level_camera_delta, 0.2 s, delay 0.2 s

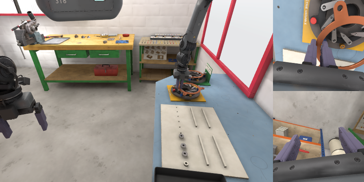R -362 354 353, 0 100 0, 95 0 30, 94. L 291 514 905, 0 100 0, 100 0 -6, 14. Base. Camera 613, -1 52 86, 100 1 0

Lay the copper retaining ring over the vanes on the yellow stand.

R500500500 L501504563500499500486 B500500500
